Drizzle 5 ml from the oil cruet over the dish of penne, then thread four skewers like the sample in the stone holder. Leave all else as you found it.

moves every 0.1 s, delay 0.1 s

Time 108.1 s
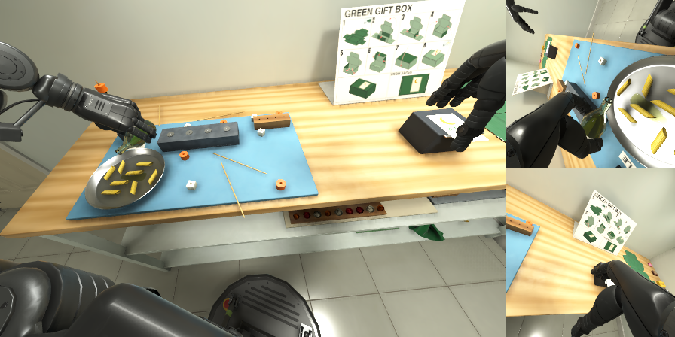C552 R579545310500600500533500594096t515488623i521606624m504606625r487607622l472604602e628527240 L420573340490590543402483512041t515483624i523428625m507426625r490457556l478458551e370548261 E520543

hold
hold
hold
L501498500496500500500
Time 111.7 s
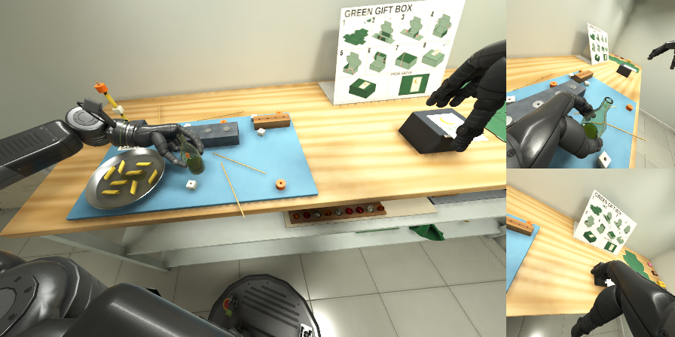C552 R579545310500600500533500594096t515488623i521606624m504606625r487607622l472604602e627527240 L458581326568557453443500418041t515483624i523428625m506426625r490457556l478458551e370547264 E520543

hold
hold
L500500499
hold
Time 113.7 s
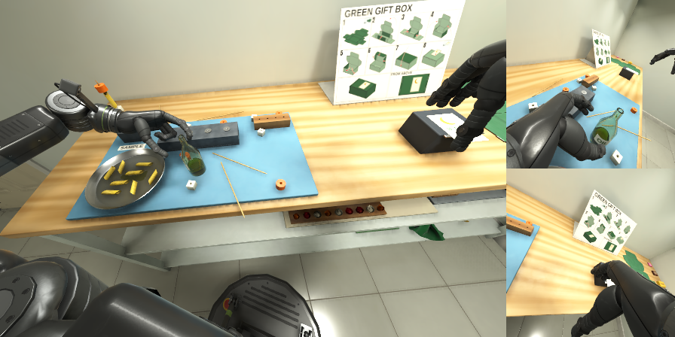C552 R579545310500600500533500594096t515488623i521606624m504606625r487607622l472604602e628527240 L448574333568557453443500418066t515494625i524413626m507413625r490460565l479461558e370547265 E520543

Ll500500501
hold
hold
Li500499500
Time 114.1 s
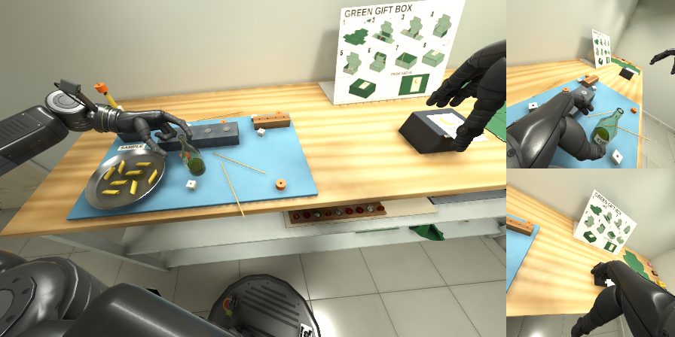C552 R579545310500600500533500594096t515488623i521606624m504606625r487607622l472604602e627527240 L448574333568557453443500418066t515494625i524413626m507413625r490460566l479461559e370547265 E520543

L501499499t500503500i499495500m499509497
Lt500509500i496489500m498530484
Lt500515499i494486499m499539466
Lt500515498i494487498m500529459
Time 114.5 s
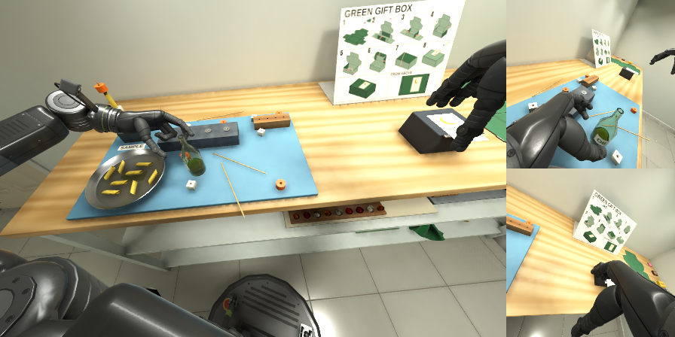C552 R579545310500600500533500594096t515488623i521606624m504606625r487607622l472604602e627527240 L448574333568557453443500418065t515500625i521404626m505435616r490460566l479461559e370547265 E520543

Li495493498m501514469
hold
Lm501502493
Lm501500496
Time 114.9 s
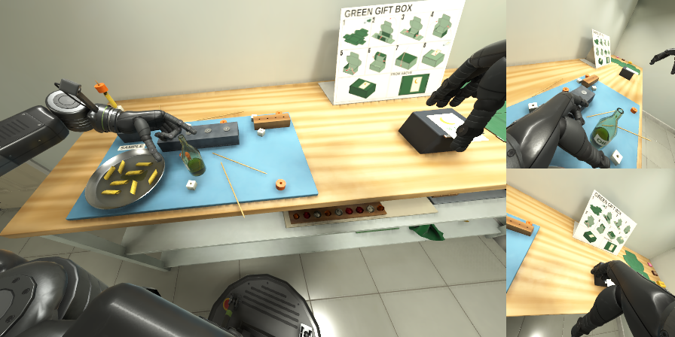C552 R579545310500600500533500594096t515488623i521606624m504606625r487607622l472604602e627527240 L448574333568557453443500418071t515512623i515395624m506457578r490460566l479461559e370547265 E520543

Lm500500497
hold
hold
hold
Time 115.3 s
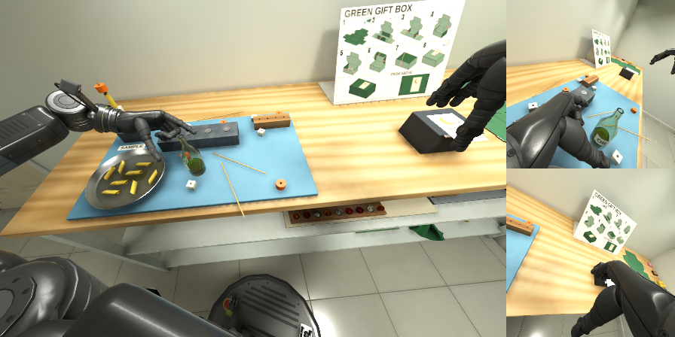C552 R579545310500600500533500594096t515488623i521606624m504606625r487607622l472604602e627527240 L448574333568557453443500418072t515512623i515395624m506457574r490460566l479461559e370547265 E520543

hold
hold
hold
hold
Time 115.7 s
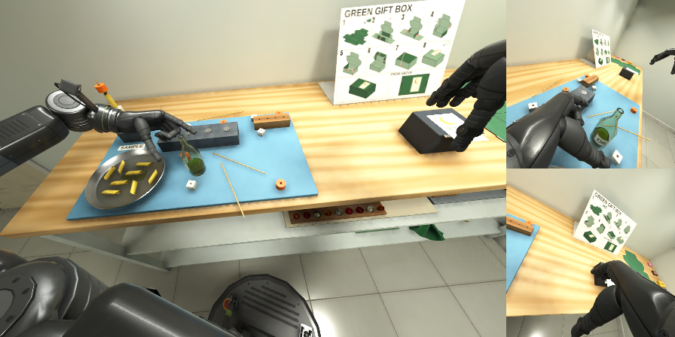C552 R579545310500600500533500594096t515488623i521606624m504606625r487607622l472604602e627527240 L448574333568557453443500418072t515512623i515395624m506457574r490460566l479461559e370547265 E520543

hold
hold
hold
hold
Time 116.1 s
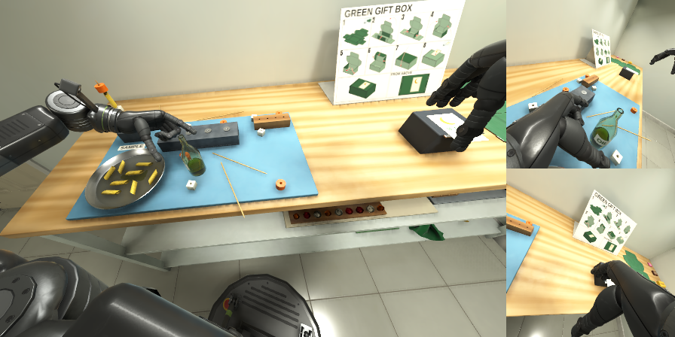C552 R579545310500600500533500594096t515488623i521606624m504606625r487607622l472604602e627527240 L448574333568557453443500418072t515512623i515395624m506457574r490460566l479461559e370547265 E520543

hold
hold
hold
hold
